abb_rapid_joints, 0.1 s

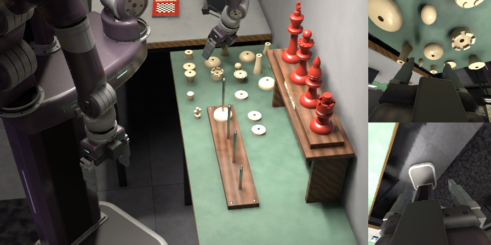R joints -8 14 24 129 0 12 8, 315 -151 202, 0 0 -100, 0 -100 0, 94. L joints 74 50 32 81 -50 32 -30, 75 573 60, -42 2 -91, -4 -100 0, 76. Torso joints 804. Base. Camera 1048 -726 1163, -49 57 -66, 77 64 -2
T_ROB_R: MoveAbsJ [-8.1,14.3,24.5,129.0,0.1,12.3,7.9], vmax, fine, tool0;
T_ROB_R: g_MoveTo 94.0;
T_ROB_L: MoveAbsJ [74.0,50.2,32.5,81.1,-50.0,32.2,-29.8], vmax, fine, tool0;
T_ROB_L: g_MoveTo 76.0;
Set_torso [803.5];
Set_base [0.0,0.0,0.0];

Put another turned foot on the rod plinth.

T_ROB_L: MoveAbsJ [74.0,51.1,33.1,80.3,-50.9,31.7,-28.6], vmax, fine, tool0;
Set_base [0.1,0.0,0.0];
